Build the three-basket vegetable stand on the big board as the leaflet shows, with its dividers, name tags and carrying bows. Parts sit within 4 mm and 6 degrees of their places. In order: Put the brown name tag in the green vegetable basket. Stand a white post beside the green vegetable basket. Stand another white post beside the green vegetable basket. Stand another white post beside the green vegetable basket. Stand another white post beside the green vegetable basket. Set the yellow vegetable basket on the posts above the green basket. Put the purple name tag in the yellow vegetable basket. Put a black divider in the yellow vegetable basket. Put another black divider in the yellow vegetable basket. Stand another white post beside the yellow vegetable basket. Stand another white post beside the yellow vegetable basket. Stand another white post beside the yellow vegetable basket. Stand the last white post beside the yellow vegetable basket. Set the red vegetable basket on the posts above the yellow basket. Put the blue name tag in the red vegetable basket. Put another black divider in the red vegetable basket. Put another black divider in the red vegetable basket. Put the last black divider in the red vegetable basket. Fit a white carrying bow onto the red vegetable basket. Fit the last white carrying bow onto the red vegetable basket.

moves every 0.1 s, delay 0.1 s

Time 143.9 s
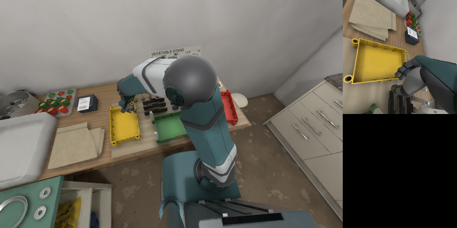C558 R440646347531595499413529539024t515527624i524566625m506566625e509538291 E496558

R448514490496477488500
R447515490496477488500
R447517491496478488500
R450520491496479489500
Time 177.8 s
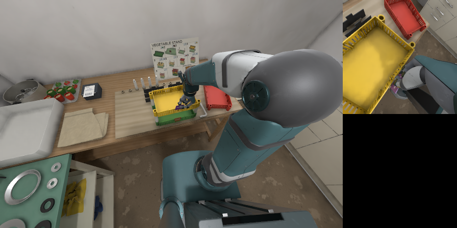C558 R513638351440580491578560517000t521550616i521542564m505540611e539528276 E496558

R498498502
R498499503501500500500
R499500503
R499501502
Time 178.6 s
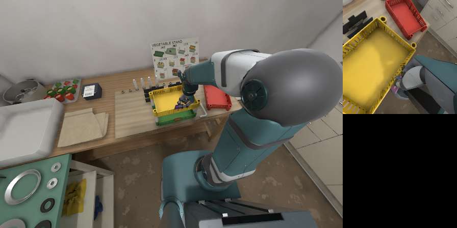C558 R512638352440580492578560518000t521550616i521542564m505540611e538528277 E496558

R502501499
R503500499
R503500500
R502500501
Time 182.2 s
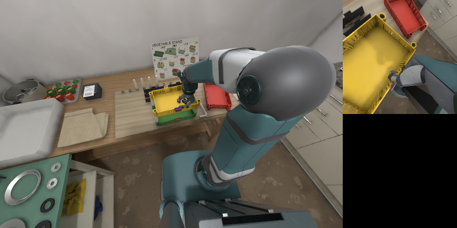C558 R513636351441580488578560515000t542550614i521542564m505541611e539528277 E496558

R485478522499497500500
R476485535499496500500
R471493542499496500500
R469499544499496500500
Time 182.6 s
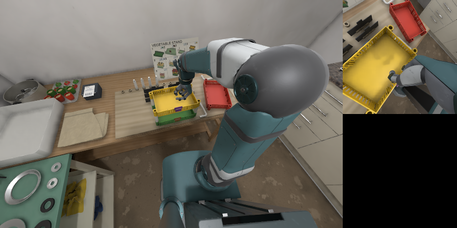C558 R507628360442580485578560517000t542550614i521542564m505541611e536529283 E496558

R468504545500497500500
R468507545500497500500
R468510544
R469514543500499500500
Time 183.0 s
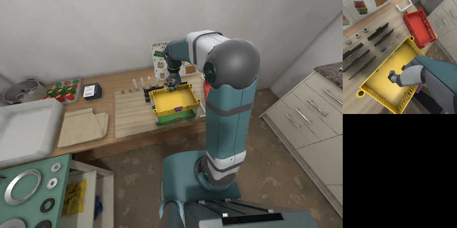C558 R491629381443580480577560521000t542550614i521542564m505541611e526540306 E496558

R469520539501499500500
R470527535
R473537526502501501500
R477545517502502501500
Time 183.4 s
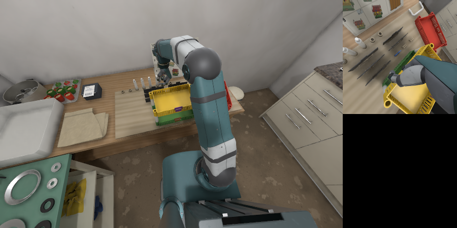C558 R480637396444580479577560522000t542550614i521542564m505541611e520550318 E496558

R482549509503503501500
R486549504503503501500
R491541501502503501500
R495531500
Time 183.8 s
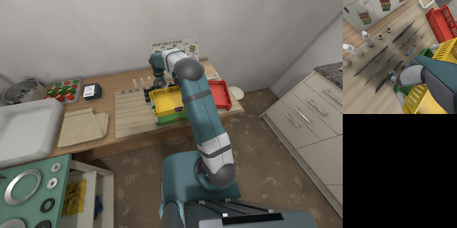C558 R471660401442580483577560521000t542550614i521542564m505541611e512564327 E496558

R498516500
R500506499
hold
hold
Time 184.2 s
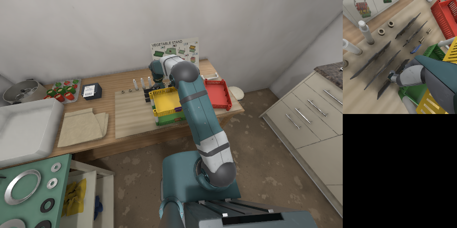C558 R470666401442580485577560520000t542550614i521542564m505541611e512565328 E496558

hold
R500506500
R500513500
R500517500
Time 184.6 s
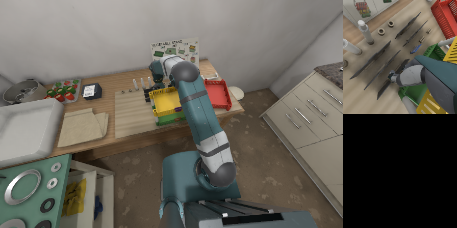C558 R470667401442580485577560520000t542550614i521542564m505541611e512566329 E496558

R500517500
R500515500
R500514500
R500509500
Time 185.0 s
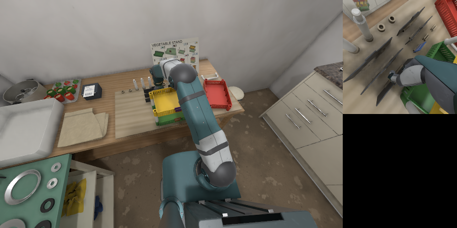C558 R470675401442580485577560520000t542550614i521542564m505541611e510570331 E496558

hold
hold
hold
Rt489500502
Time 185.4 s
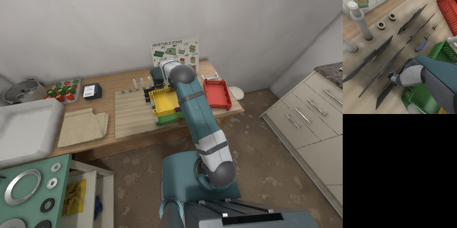C558 R470676401442580485577560520000t542550614i521542564m505541611e510570331 E496558

Rt486500502
Rt487501501
Rt489501500
Rt490501500
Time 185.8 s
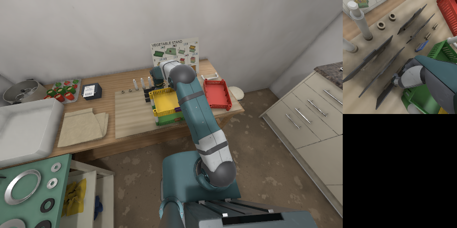C558 R470676401442580485577560520000t526551616i521542564m505541611e510570331 E496558

Rt491501500
Rt493504499m500501501
Rt493504498
Rt493504498m500501501
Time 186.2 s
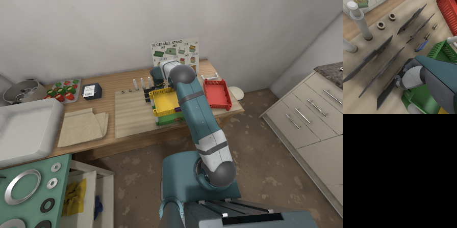C558 R470676401442580485577560520000t521552616i521542564m505542612e510570331 E496558

Rt492503498
Rm500500501
Rt492503498m500499501
hold
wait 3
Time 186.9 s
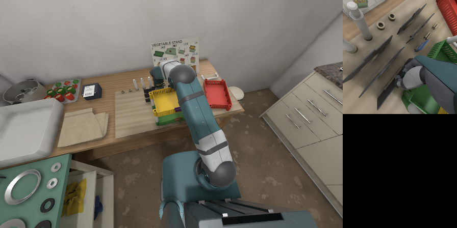C558 R470676401442580485578560519000t520552616i521542564m505541613e510570331 E496558

R501499500
R501494500
R500489500
R500484500
R500484500
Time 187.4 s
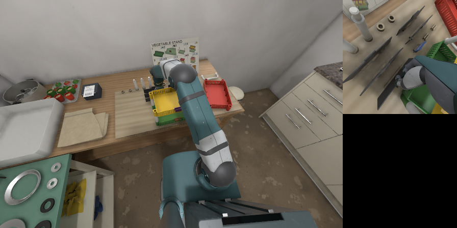C558 R470672401442580485577560520000t520552616i521542564m505542613e511568330 E496558

R500490500500499500500
hold
hold
hold
hold
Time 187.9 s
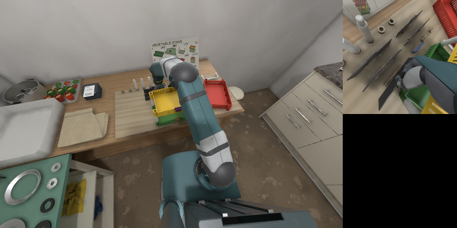C558 R470669401442580485577560520000t520552616i521542564m505542613e511567329 E496558

R500488500500499500500
R499475501500497500500
R498461501500492500500
R497452500501488500500
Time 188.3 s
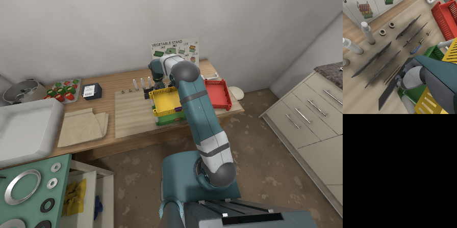C558 R469660401443580481576560525000t519552616i521542564m505542613e512563327 E496558

R497448499501485500500
R498448498500483500500
R499449496500479500500
R502451492499476500500
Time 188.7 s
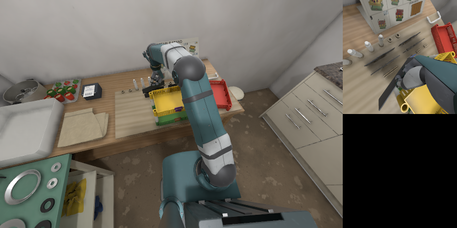C558 R469637400449580468567560544000t519552616i521542564m505542613e514556322 E496558

R507460486498475499500
R511472482498474499500
R514481480498473499500
R516487478498473500500
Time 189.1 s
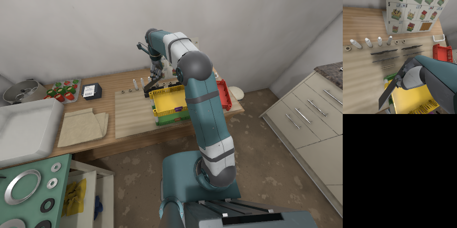C558 R473624392466579450546561565000t519552616i521542564m505542613e517550317 E496558

R518492476498473500500
R518496475498473500500
R518499475497474500500
R518501474497474500500
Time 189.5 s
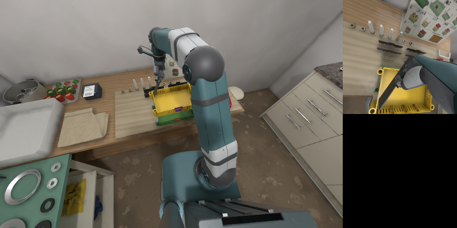C558 R482622380489578438517563576000t519552616i521542564m505542613e521544310 E496558

R518506474497474500500
R517510476497475500500
R513515481498481500500
R509518487499487500500
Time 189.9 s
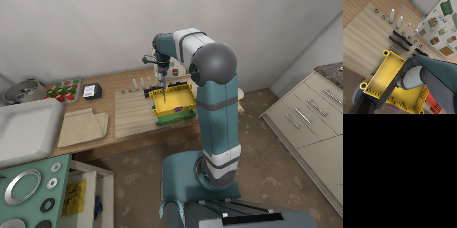C558 R490626370511576436490565575000t519552616i521542564m505542613e524540305 E496558

R505512493499493500500
hold
hold
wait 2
R500502500
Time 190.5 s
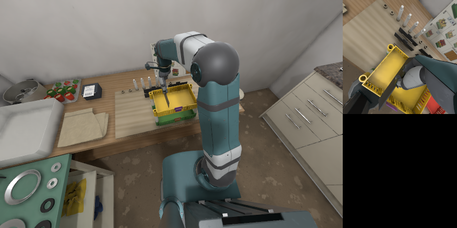C558 R491629368515575436485566574000t519552616i521542564m505542613e524539305 E496558

R500504500501500500500
R500505500
R500504500
R500504500
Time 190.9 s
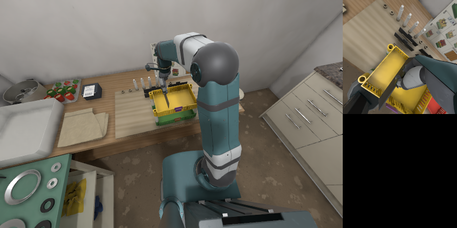C558 R491631369515576436485565574000t519552616i521542564m505542613e524540305 E496558

R500505500
R500504501
R499502502
R499501502
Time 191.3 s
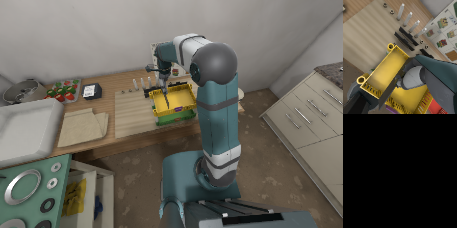C558 R491632369515576436485565574000t519552616i521542564m505542613e524540306 E496558

R500501501
hold
hold
hold
R500501501501501500500
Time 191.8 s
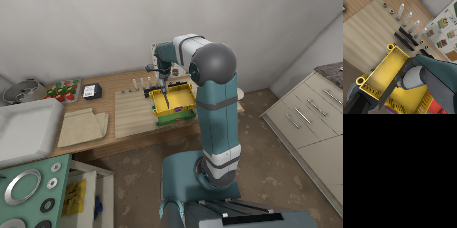C558 R491633369515576436485565574000t519552616i521542564m505542613e523540306 E496558

hold
R501502500501500501500
R501503499502500501500
R500504499502500501500
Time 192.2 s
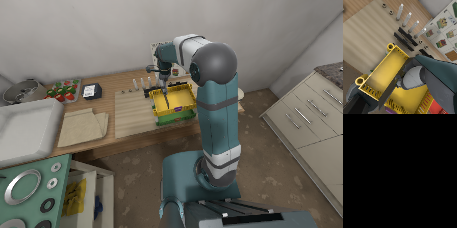C558 R491633369514577437485564575000t519552616i521542564m505542613e524540306 E496558

R500504499502500501500
R500505499502500501500
R501506499502500501500
R501509498502500501500
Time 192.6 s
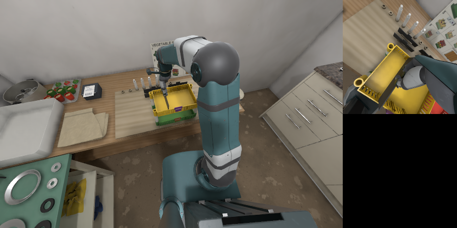C558 R491636369513579440484561577000t520552616i521542564m505542613e524539305 E496558

R501511499
R500511500
R501512500
R501511500
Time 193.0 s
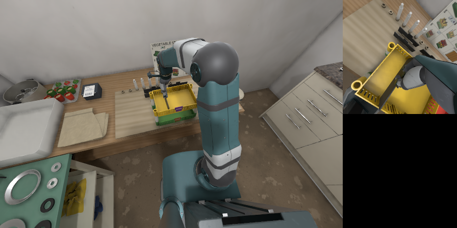C558 R491640369512580441484560578000t519552616i521542564m505542613e524540305 E496558

R501509500
R500505500
R500502500
hold
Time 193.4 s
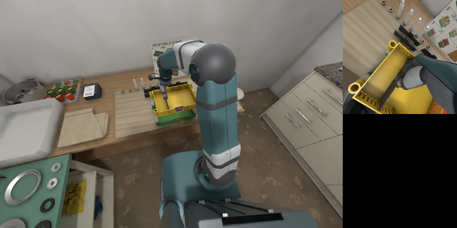C558 R491643369512580441484560578000t519552616i521542564m505542613e523541307 E496558

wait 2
Rt506501499m500500497
hold
Rt505501499m500499496
Rt505500500m500499499
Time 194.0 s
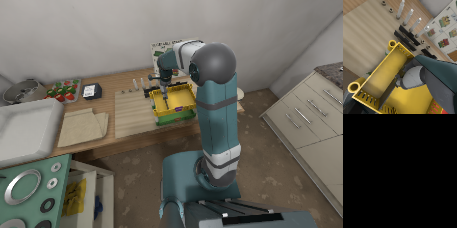C558 R491643369512580441484560578000t524553615i521542564m505542611e523541306 E496558

Rt506500500m500500502
Rt507500500
Rt506500499
Rt506500499
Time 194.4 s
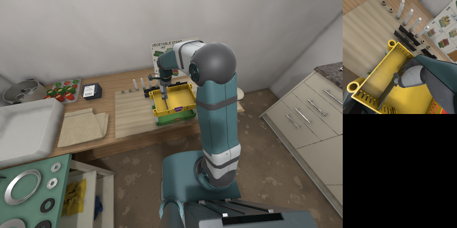C558 R491643369512580441484560578000t531553615i521542564m505541611e523541306 E496558

Rt505500499
Rt505500499
Rt504500499
Rt504500499
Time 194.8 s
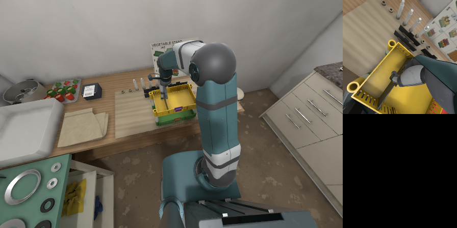C558 R491643369512580441484560578000t538553614i521542564m505541612e523540306 E496558

R500498500
R500489500
R501479501
R503473504500504500500
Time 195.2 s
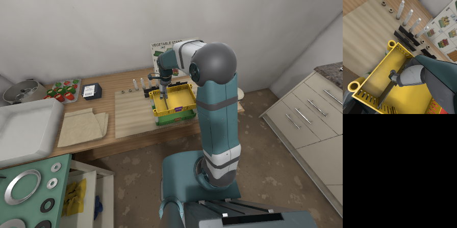C558 R491640369512580441484560578000t542553613i521542564m505541612e524539305 E496558

R505473511500508500500
R509482522500515500500
R513492531500522500500
R516500536500526500500
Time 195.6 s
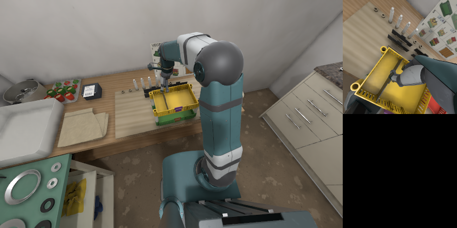C558 R494631375502580440497560580000t542553613i521542564m505541612e526540307 E496558

R517506538500527500500
R518510538500528500500
R518513538500528500500
R518516537501527500500
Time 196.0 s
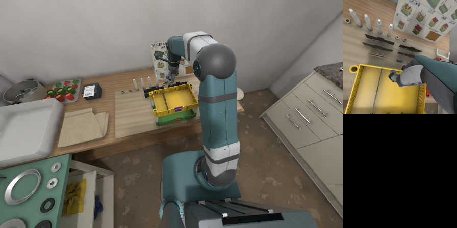C558 R500633392478580444530560574000t542553613i521542564m505541612e528548318 E496558

R518519536501527500500
R518522534501527500500
R519525533500528500500
R519529532500528500500
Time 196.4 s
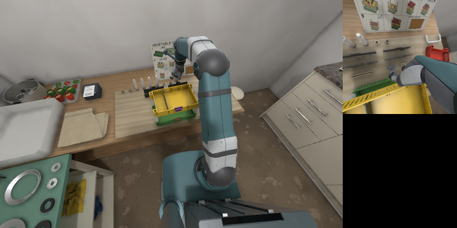C558 R507642408457580458557560556000t542553613i521542564m505541612e531558329 E496558

R519532532501527500500
R518536530501525500500
R516539527501523500500
R510535519501517500500
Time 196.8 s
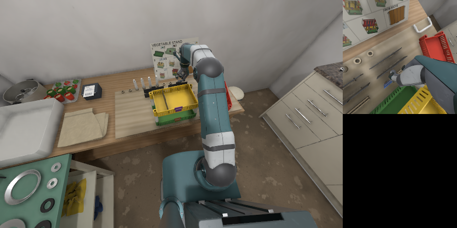C558 R515656422444580477574560530000t542553613i521542564m505541612e534572339 E496558

R506528510501510500500
R503515504
R501505501
R499500500500500500500
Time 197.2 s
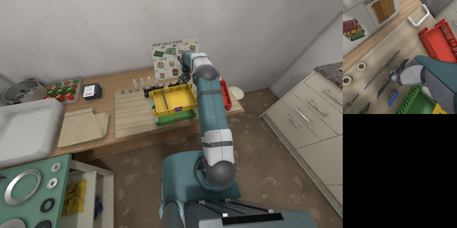C558 R517666426442580485577560520000t542553613i521542564m505541612e534577341 E496558

hold
hold
hold
R500507500
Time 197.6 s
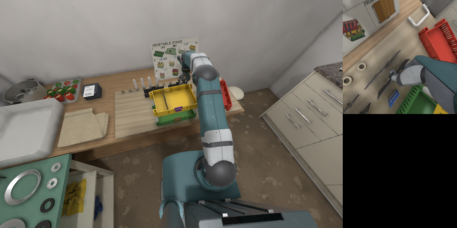C558 R517666426442580485577560520000t542553613i521542564m505541612e534578341 E496558

R500514500
R500517500
R500516500
R500515500
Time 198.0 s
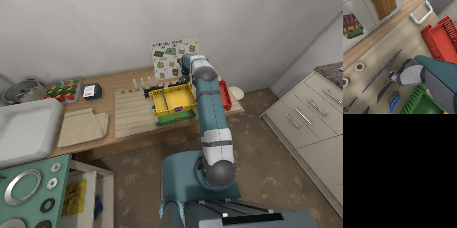C558 R517672426442580485577560520000t542553613i521542564m505541612e534581343 E496558

R500514500
R500509500
hold
hold
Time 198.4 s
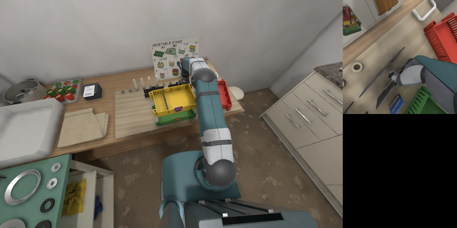C558 R517676426442580485577560520000t542553613i521542564m505541612e534583343 E496558

hold
Rt489500502
Rt486500502
Rt487500502
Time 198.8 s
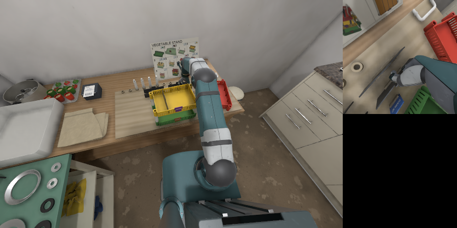C558 R517676426442580485577560520000t536553614i521542564m505541612e534583343 E496558

Rt489501500
Rt490501500
Rt491501499
Rt492501499
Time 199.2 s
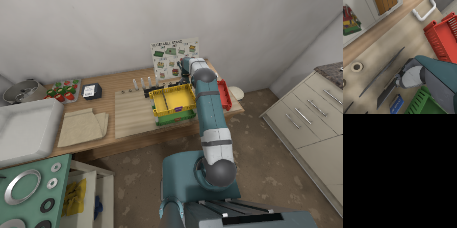C558 R517676426442580485577560520000t522554615i521542564m505541612e534583343 E496558

Rt492502499
R501500500500500500500t492502499
Rt491502499
hold
